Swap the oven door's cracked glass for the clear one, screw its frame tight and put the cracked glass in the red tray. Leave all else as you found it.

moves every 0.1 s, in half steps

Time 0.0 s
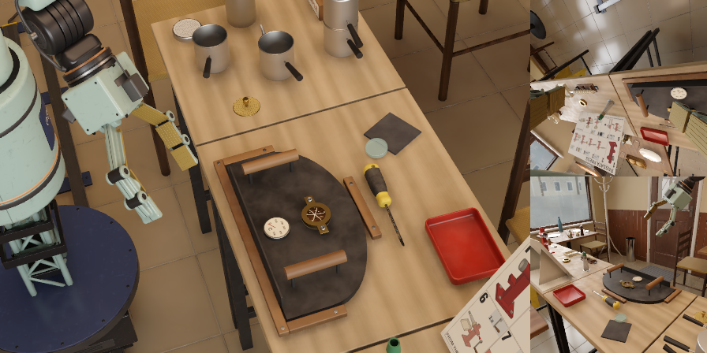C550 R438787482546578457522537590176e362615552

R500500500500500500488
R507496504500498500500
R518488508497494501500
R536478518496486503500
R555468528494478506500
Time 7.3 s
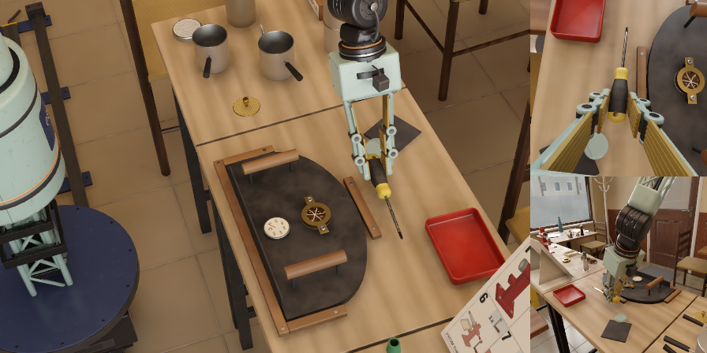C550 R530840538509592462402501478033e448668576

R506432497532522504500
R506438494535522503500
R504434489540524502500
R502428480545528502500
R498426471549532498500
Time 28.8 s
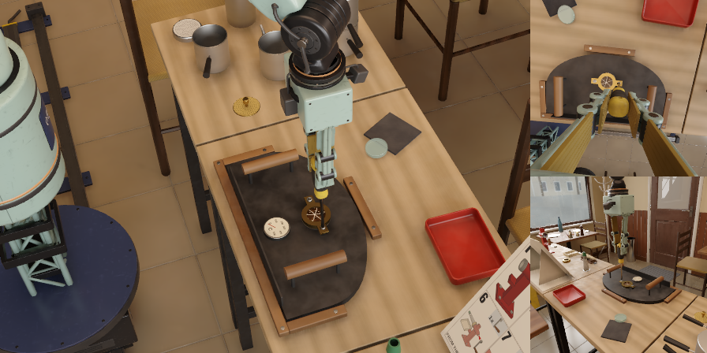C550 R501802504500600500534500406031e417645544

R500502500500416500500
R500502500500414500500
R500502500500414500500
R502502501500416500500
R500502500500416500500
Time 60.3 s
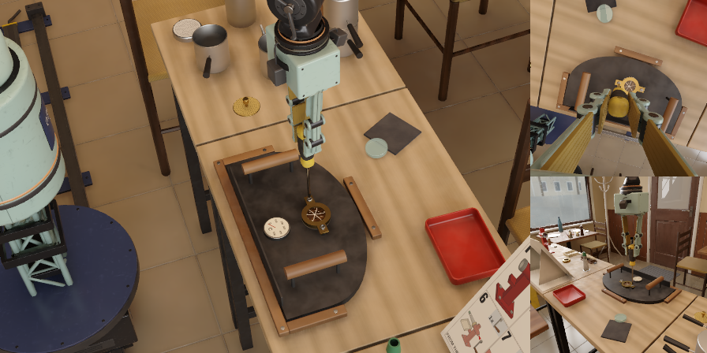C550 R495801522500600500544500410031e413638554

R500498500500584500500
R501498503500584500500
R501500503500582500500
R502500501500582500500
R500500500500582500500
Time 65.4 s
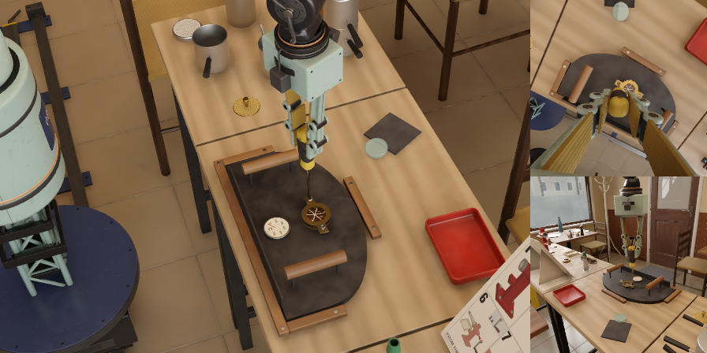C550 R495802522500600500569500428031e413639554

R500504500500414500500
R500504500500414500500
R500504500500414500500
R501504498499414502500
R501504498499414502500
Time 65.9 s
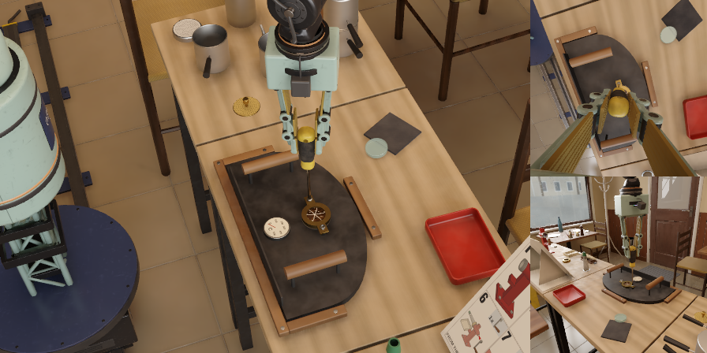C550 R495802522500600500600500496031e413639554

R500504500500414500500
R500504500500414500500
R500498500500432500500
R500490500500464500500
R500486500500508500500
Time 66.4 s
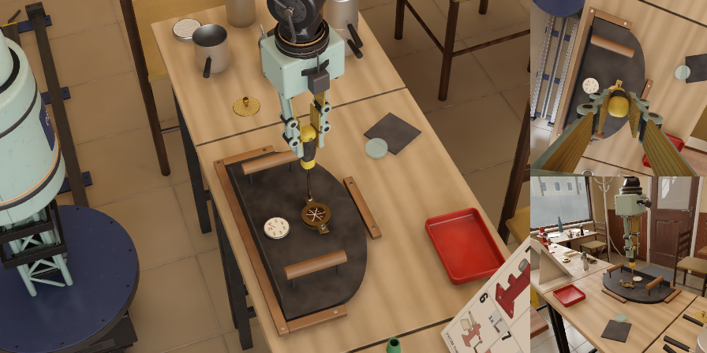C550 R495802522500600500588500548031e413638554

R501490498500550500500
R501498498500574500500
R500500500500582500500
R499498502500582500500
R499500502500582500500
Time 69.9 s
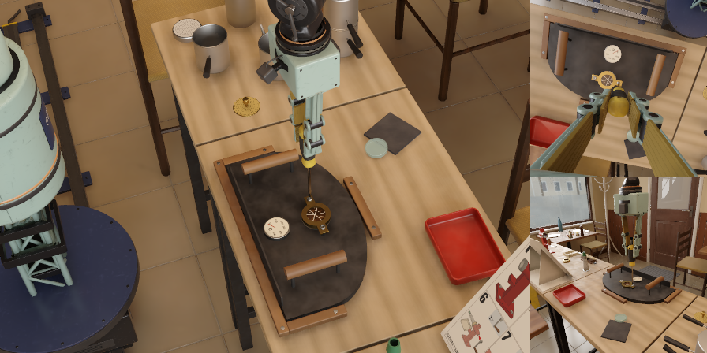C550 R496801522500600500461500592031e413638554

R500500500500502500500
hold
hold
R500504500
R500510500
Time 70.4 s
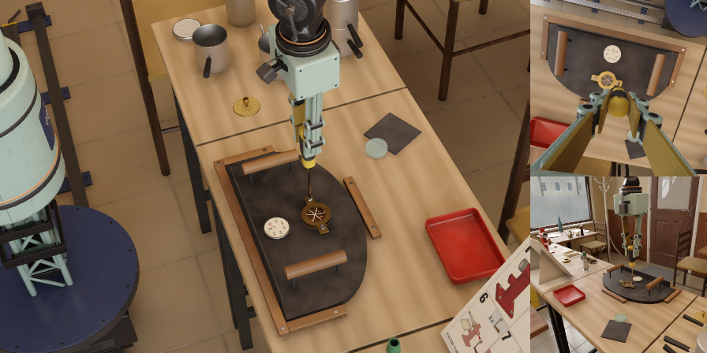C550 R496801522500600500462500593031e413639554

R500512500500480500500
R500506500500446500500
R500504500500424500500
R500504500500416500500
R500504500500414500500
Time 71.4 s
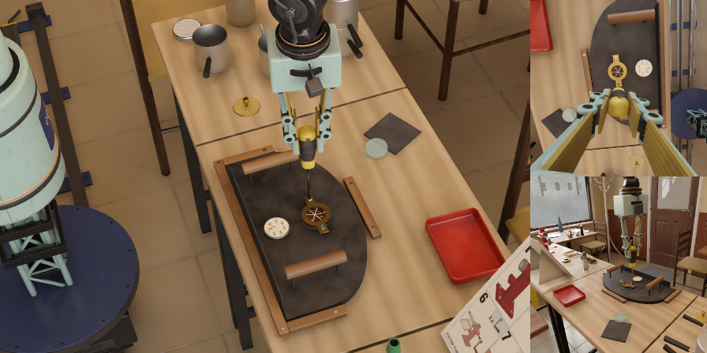C550 R496802522500600500400500494031e414639554

R500504500500414500500
R500504500498414499500
R500504500498414499500
R500504500500414500500
R500504500500414500500
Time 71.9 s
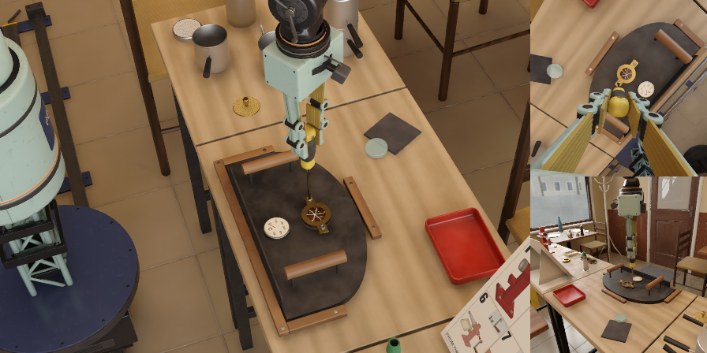C550 R496802522500600500439500421031e414639554

R498504499500414500500
R498504499498414499500
R500504500500414500500
R501504498500414500500
R501504498500414500500
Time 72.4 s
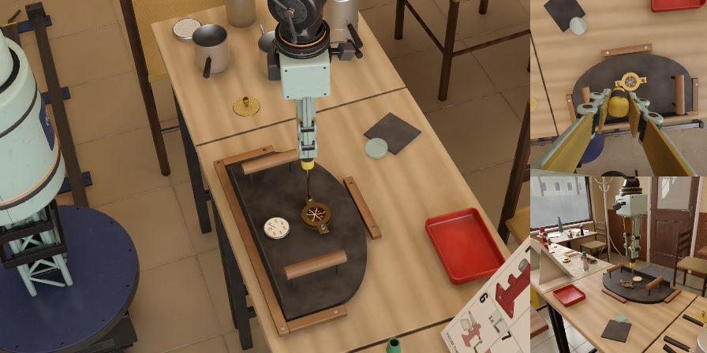C550 R496802522500600500511500401031e413639554

R500504500500414500500
R500504500498414499500
R500504500498414499500
R500504500500414500500
R501504498500414500500
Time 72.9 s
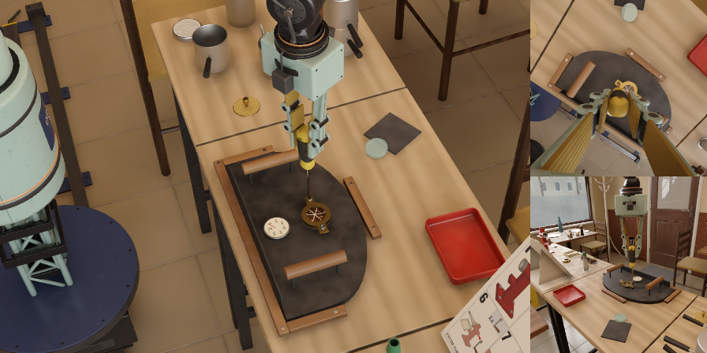C550 R495802522500600500578500437031e413639554

R503502499500414500500
R500502500500414500500
R500502500500414500500
R500502500498414499500
R500502500500414500500
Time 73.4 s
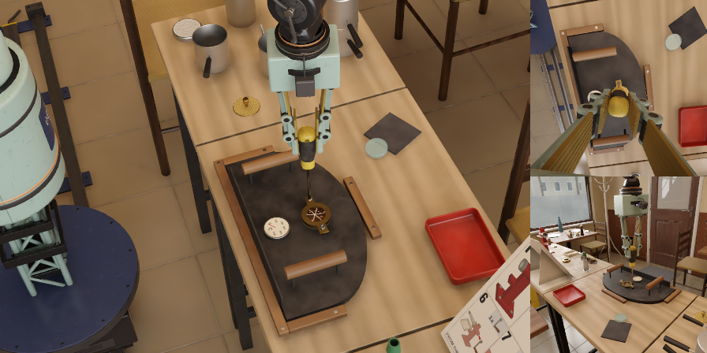C550 R495802522500600500600500509031e413639554

R500502500500414500500
R501500498500428500500
R500492500500460500500
R500486500500500500500
R500486500500542500500
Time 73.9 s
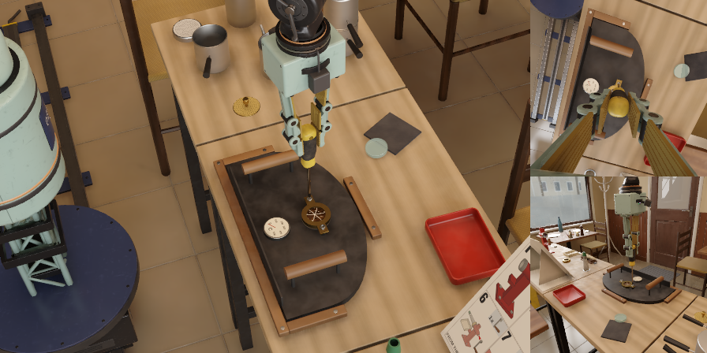C550 R496801522500600500589500546031e413638554

R500494500500572500500
R500500500500582500500
R500502500500582500500
R500500500500582500500
R500500500500582500500
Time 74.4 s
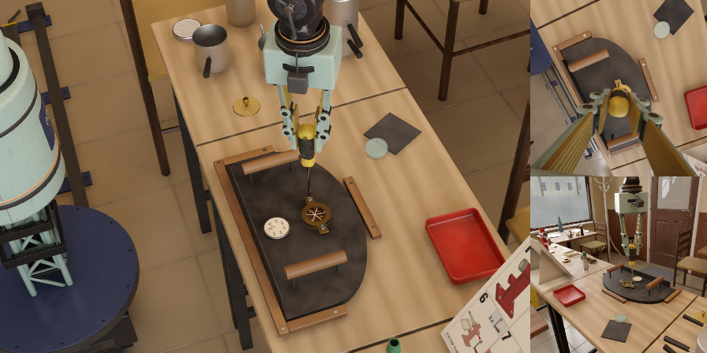C550 R496800522500600500595500470031e412638554

R499500502500582500500
R499500502500582500500
R500498500500584500500
R500498500500584500500
R500500500500582500500
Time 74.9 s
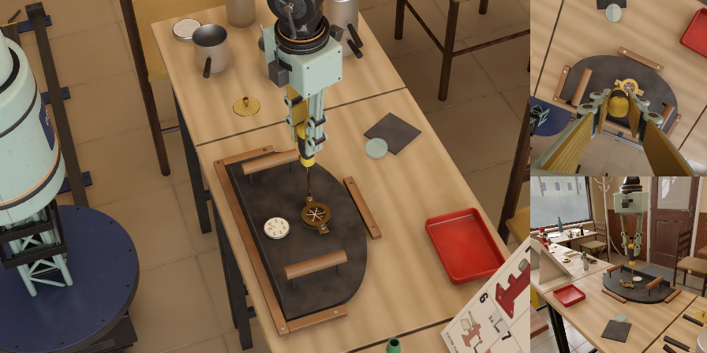C550 R496800522500600500549500413031e412638554

R500500500500582500500
R500500500500582500500
R499500502500584500500
R499500502500582500500
R500500500500582500500
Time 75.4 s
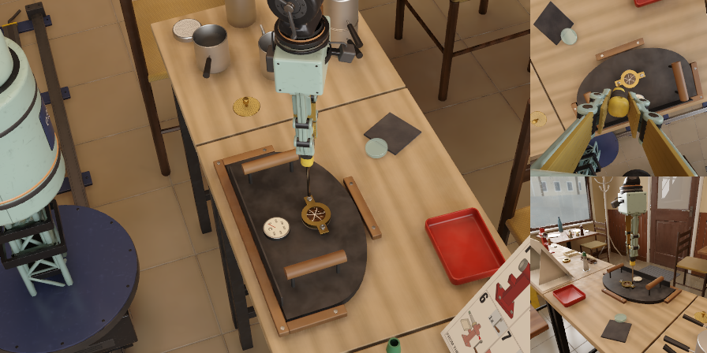C550 R495800522500600500477500403031e412638555

R500498500500582500500
R502500501500584500500
R502500501500584500500
R500500500500582500500
R500500500501582498500
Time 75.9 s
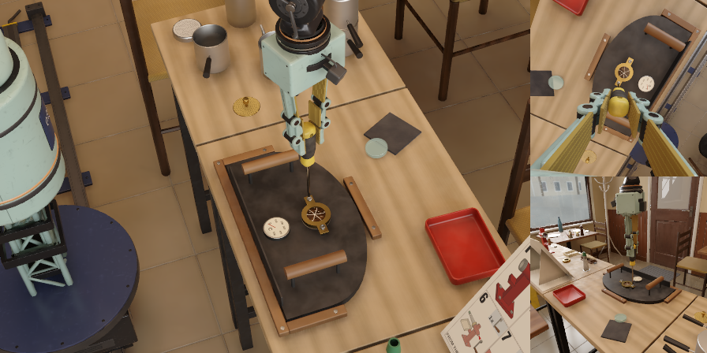C550 R496800522500600500416500446031e413638555

R500498500501584498500
R500498500500584500500
R500500500500582500500
R502502501500582500500
R500502500500584500500
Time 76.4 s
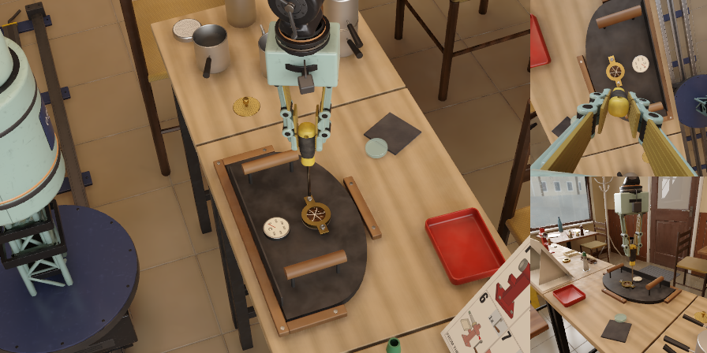C550 R496800523500600500402500519031e413638555

R501500498500582500500
R501500498500582500500
R500500500500582500500
R500502500500584500500
R500502500500584500500
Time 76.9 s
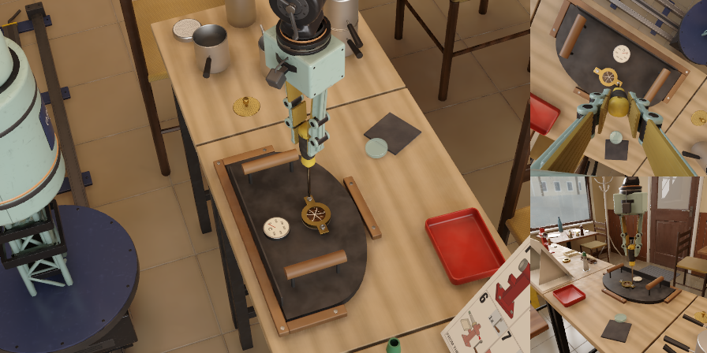C550 R496801522500600500441500581031e413638554

R500500500501568498500
R500500500500536500500
hold
hold
hold
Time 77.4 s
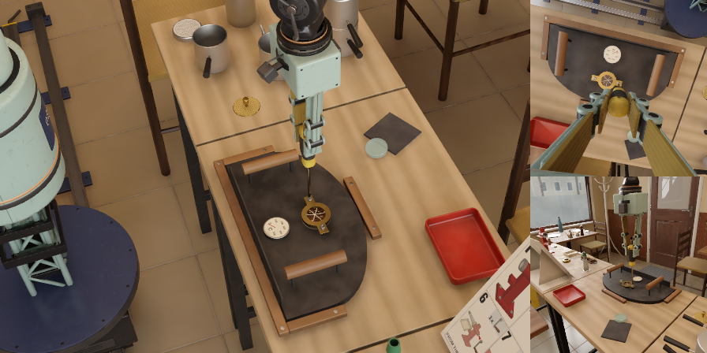C550 R496801522500600500462500593031e413639554

R500506500
R500512500500496500500
R500510500500468500500
R500504500500436500500
R499504502501418498500
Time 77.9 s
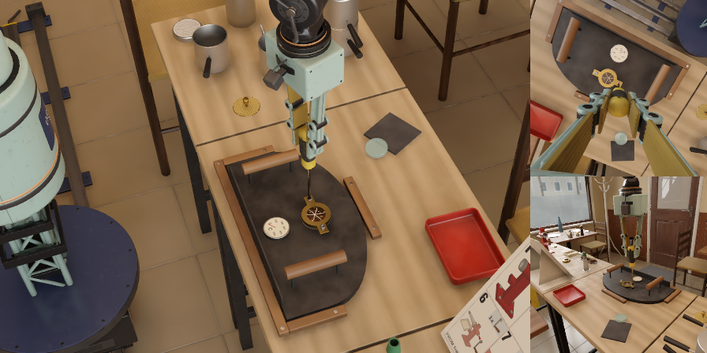C550 R496802522500600500436500577031e414639554

R500504500500416500500
R499504502500414500500
R500504500500414500500
R500504500500414500500
R500504500500414500500
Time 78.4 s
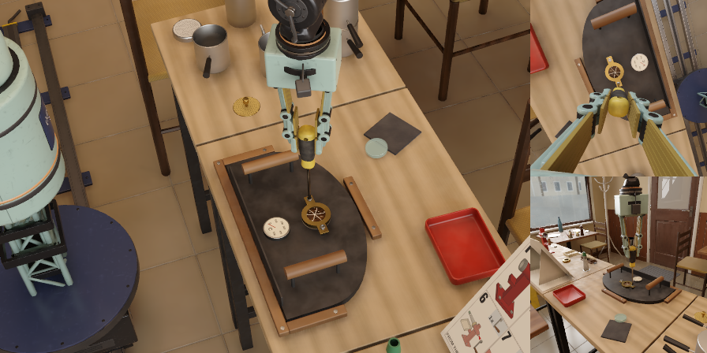C550 R496802522500600500401500511031e414639554

R500504500500414500500
R498504499500414500500
R498504499500414500500
R500504500500414500500
R500504500500414500500
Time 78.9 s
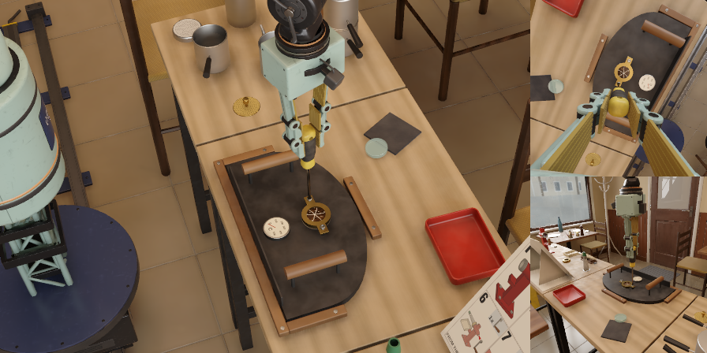C550 R496802522500600500417500444031e413639554

R500504500500414500500
R500504500500414500500
R500504500500414500500
R500502500500414500500
R500502500500414500500
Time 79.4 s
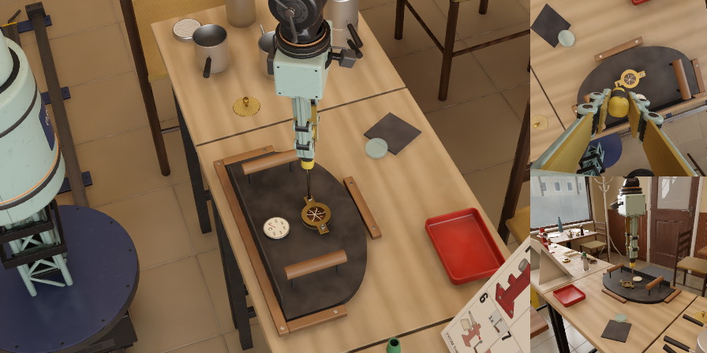C550 R496802522500600500487500401031e414639554

R500502500500414500500
R500502500500414500500
R500502500500414500500
R500502500500414500500
R500502500500414500500
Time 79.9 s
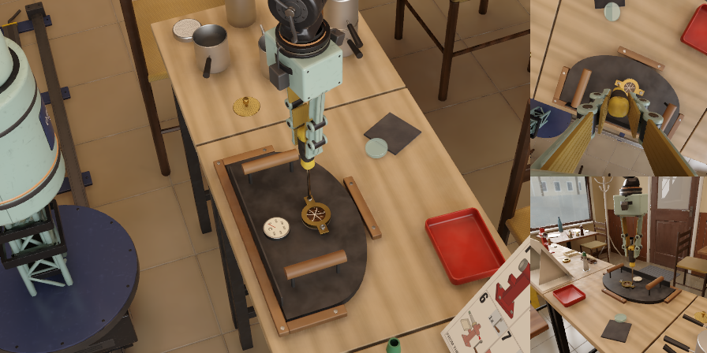C550 R496802522500600500554500416031e414639554

R500502500500414500500
R500502500500414500500
R500502500500414500500
R500502500500416500500
R500502500500416500500
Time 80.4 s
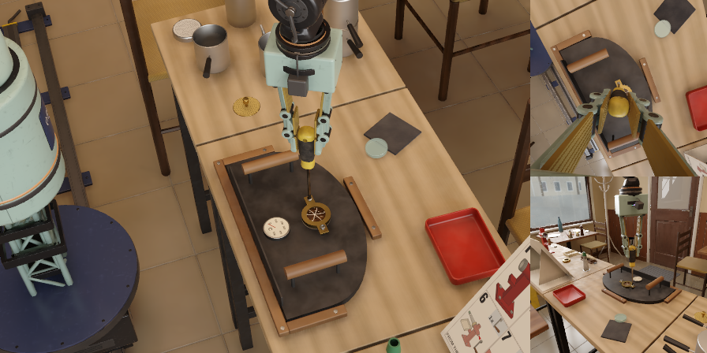C550 R496802522500600500597500477031e414639554

R500502500500414500500
R500502500500414500500
R500502500500414500500
R500496500500438500500
R500488500
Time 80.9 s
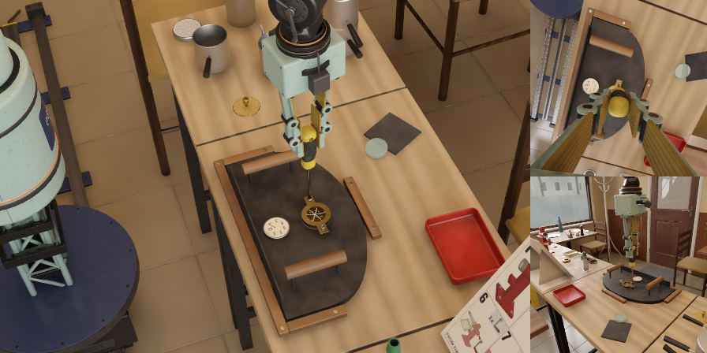C550 R496802522500600500588500548031e413639554

R500484500500518500500
R500490500500556500500
R500500500500578500500
R498502499500582500500
R498500499500582500500
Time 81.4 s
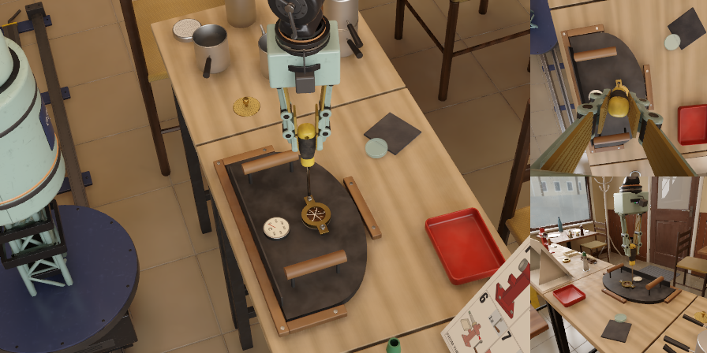C550 R495800522500600500600500494031e412638554

R500498500500582500500
R500500500500582500500
R500500500500582500500
R500500500500582500500
R499498502500582500500
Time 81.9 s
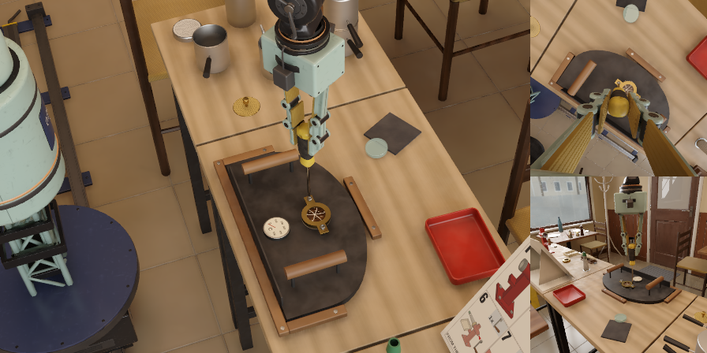C550 R495800522500600500569500427031e412638554

R499500502500582500500
R500500500500582500500
R500500500500584500500
R500498500500584500500
R499500502500582500500
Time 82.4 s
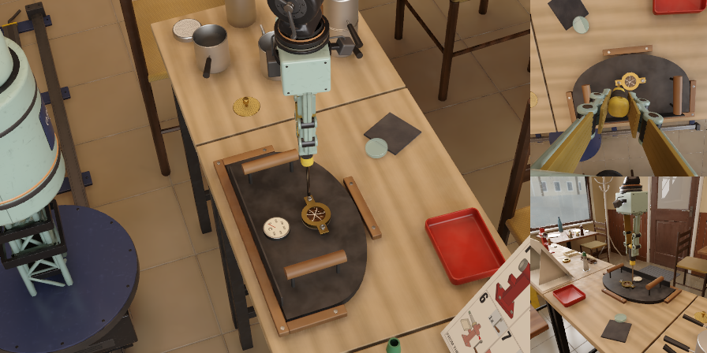C550 R495800522500600500500500400031e412638554

R502500501500582500500
R502500501500584500500
R502498501500584500500
R500500500500582500500
R500500500500582500500
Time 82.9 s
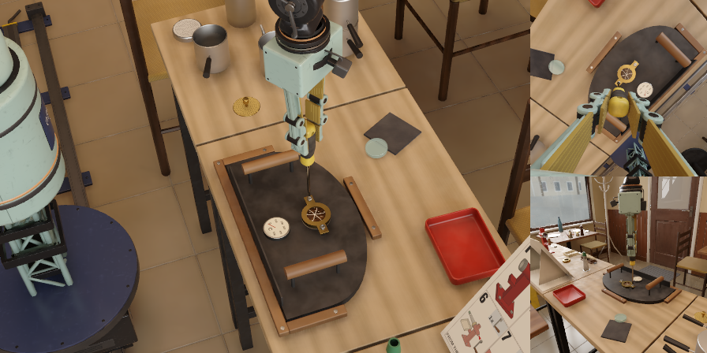C550 R496800522500600500431500427031e413638555

R500500500500582500500
R500500500500584500500
R500500500500584500500
R502500501500582500500
R502500501500582500500
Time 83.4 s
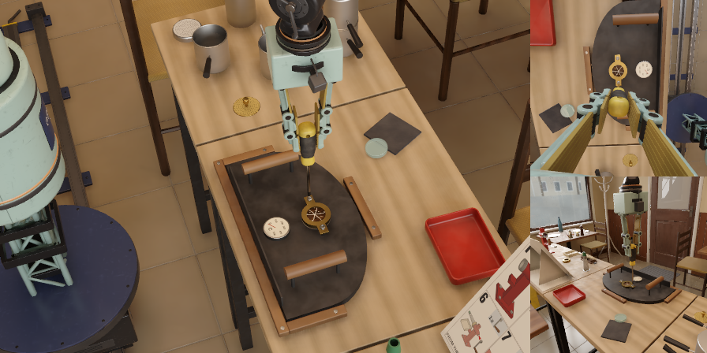C550 R496800523500600500400500494031e413638554

R500500500500582500500
R500500500500584500500
R500500500499584497500
R500502500498582499500
R500502500500582500500
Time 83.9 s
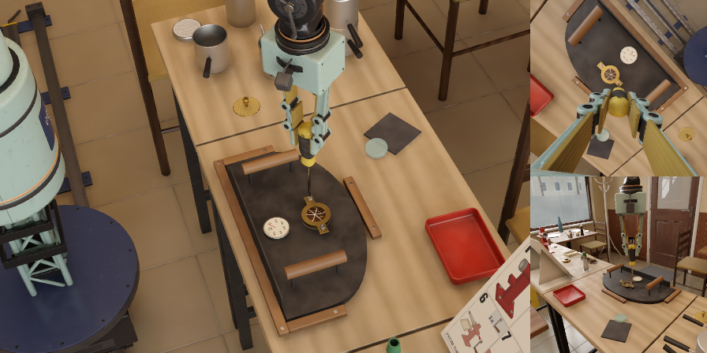C550 R496800523500600500423500564031e413638555

R501500498500582500500
R501500498500582500500
R500500500500556500500
R500500500500524500500
hold
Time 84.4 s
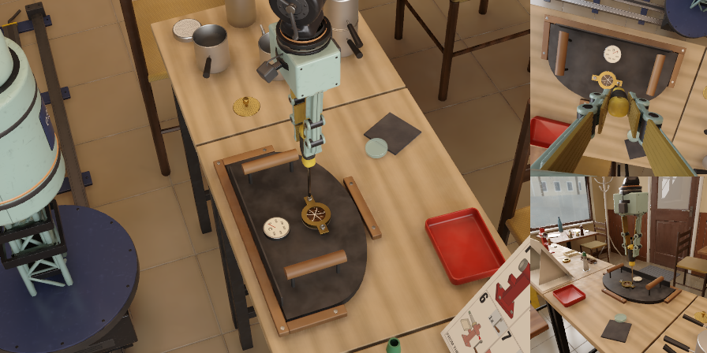C550 R496801522500600500462500593031e413638554

hold
R500508500
R500516500500494500500
R500514500500468500500
R499504502500436500500
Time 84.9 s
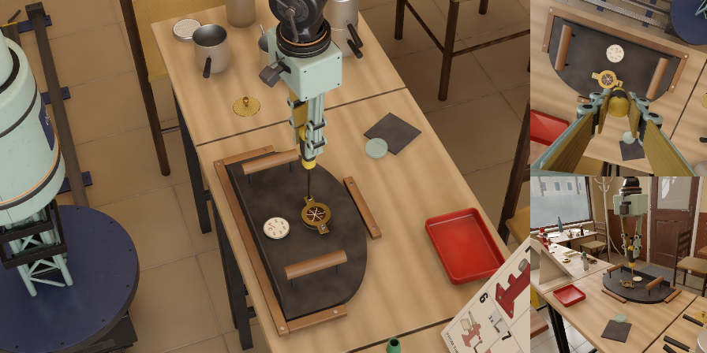C550 R496802522500600500449500586031e414639554

R499504502500420500500
R500504500500414500500
R500504500500414500500
R498504499500414500500
R500504500500414500500
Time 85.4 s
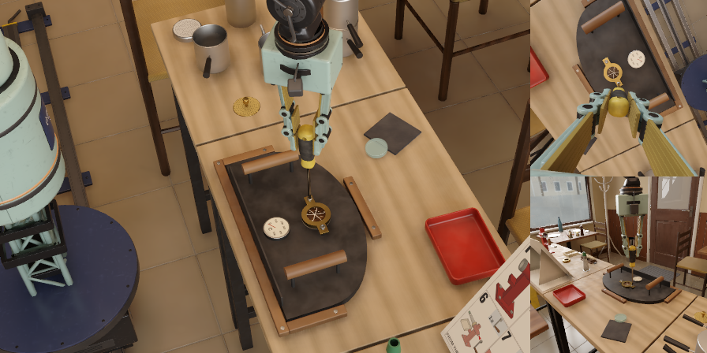C550 R496802522501600500403501526031e413638554

R500504500499414502500
R500504500499414502500
R498504499500416500500
R498504499500414500500
R500504500499414502500
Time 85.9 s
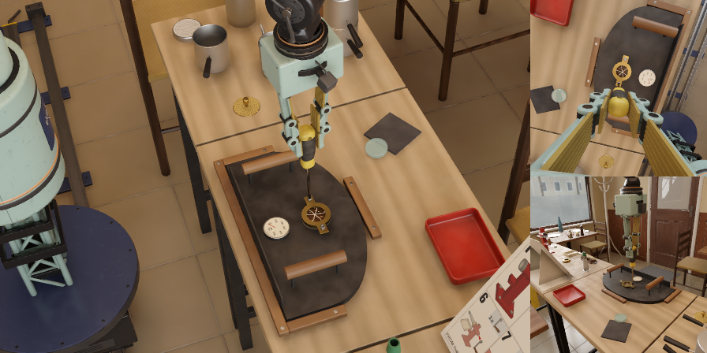C550 R495802522501600500413501451031e413638554

R500504500499414502500
R500504500500414500500
R499504497500414500500
R501504498500414500500
R501504498498414499500
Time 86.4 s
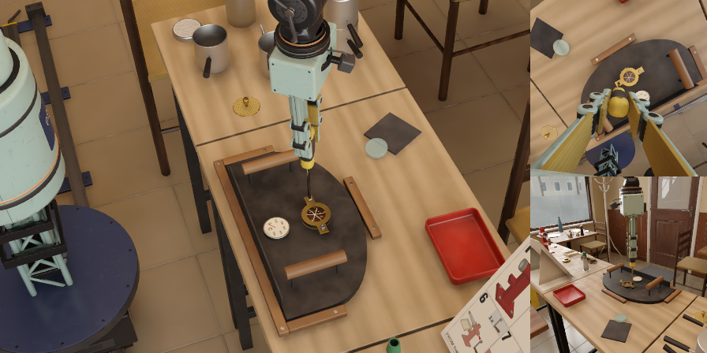C550 R496802522500600501471500404031e413639554

R500504500498414499500
R500504500498414499500
R501504498500414500500
R501504498500414500500
R500504500498414499500
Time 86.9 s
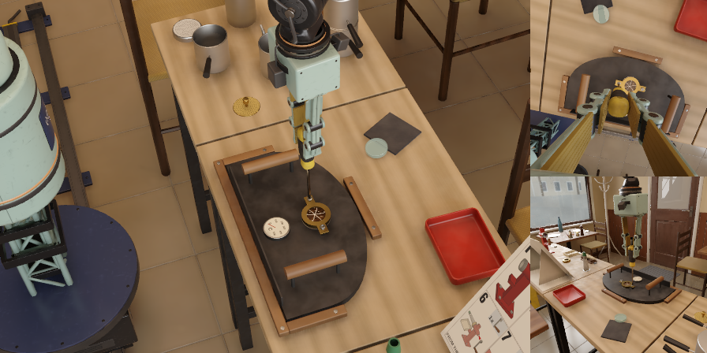C550 R496802522500600501547501412031e414639554

R500504500498414499500
R500504500498414499500
R501504498500414500500
R500504500500414500500
R500504500500414500500
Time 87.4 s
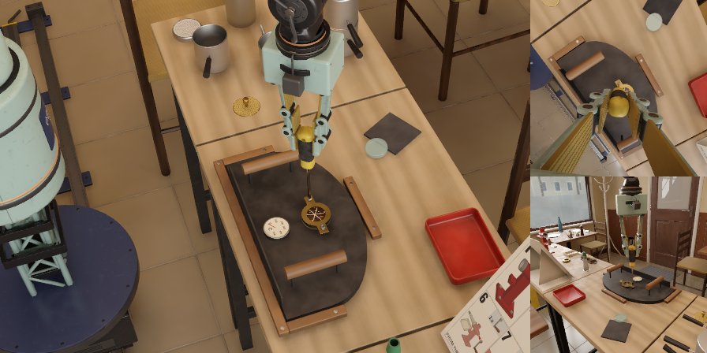C550 R496802522500600500595500469031e413639554

R500504500500414500500
R500504500500414500500
R500504500500414500500
R500504500500416500500
R500498500500438500500
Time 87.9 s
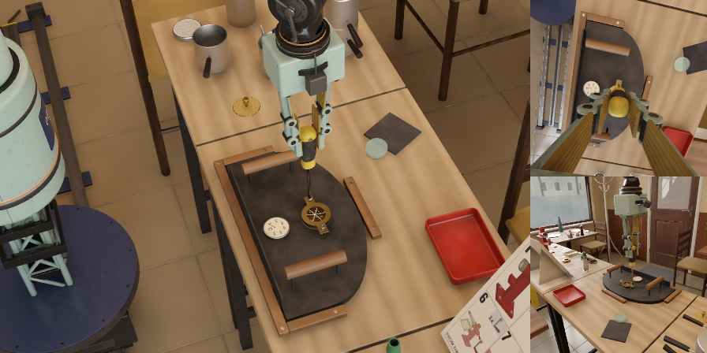C550 R496802522500600500590500543031e413639554

R500488500
R500486500500518500500
R500490500500556500500
R501500498500578500500
R500500500500582500500
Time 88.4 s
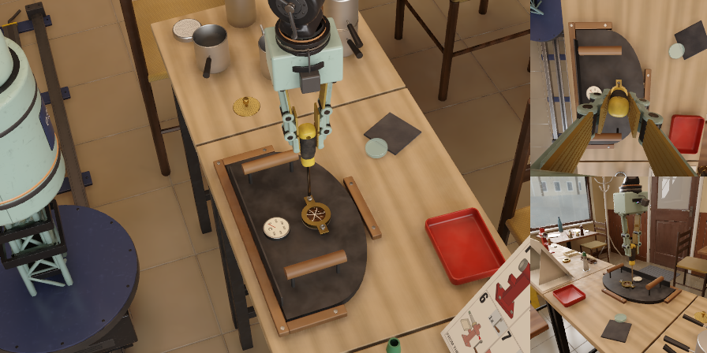C550 R496800522500600500599500516031e412638554

R500500500500582500500
R500500500500582500500
R498500499500582500500
R498500499500582500500
R499500502500582500500
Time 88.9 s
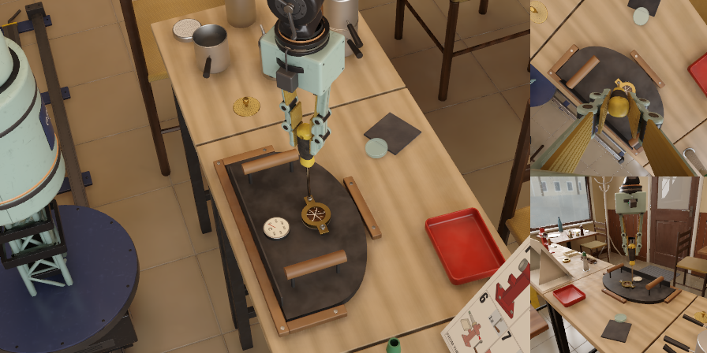C550 R495800522500600500579500439031e412638554

R499500502500582500500
R499498502500582500500
R500498500500582500500
R500500500500584500500
R500500500500584500500
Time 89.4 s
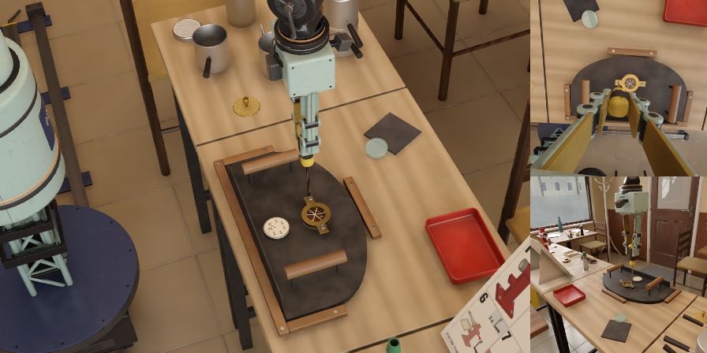C550 R495800522500600500515500401031e412638554

R500500500500584500500
R502498501500582500500
R502500501500582500500
R499500502500584500500
R499500502500584500500
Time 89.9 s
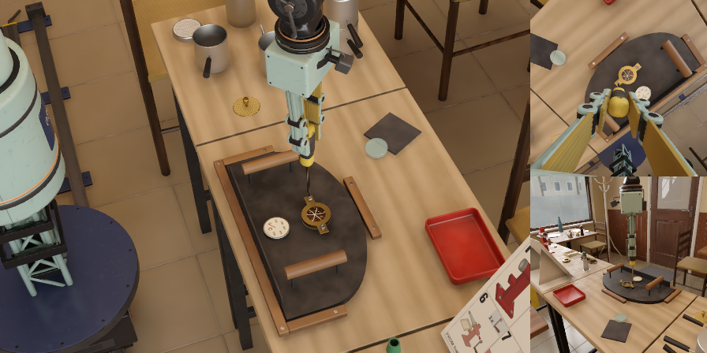C550 R495800522500600500443500418031e412638554

R500500500500582500500
R502500501500582500500
R502500501500584500500
R500498500500582500500
R500500500501582498500
